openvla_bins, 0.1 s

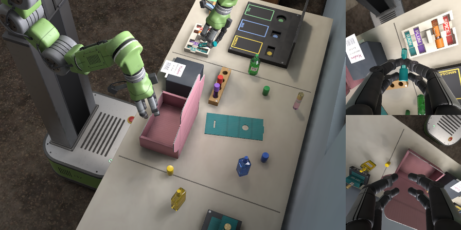R -70 -19 1293, 23 61 76, -17 -74 64, 20, tips 18 -18 147, 18 18 147, -18 18 147, -18 -18 147. L 141 -283 1605, -22 59 78, 64 -51 57, 0, tips 18 7 146, 18 -6 146, -18 -16 147, -18 17 147. Base. Camera 2094, 0 -55 -83

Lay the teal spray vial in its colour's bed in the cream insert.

128 128 128 128 128 128 40 128 128 128 128 128 128 128 128 128 128 128 128 124 125 134 145 110 122 0 128 128 128 128 128 128 128 128 128 128 128 128 128 128 128
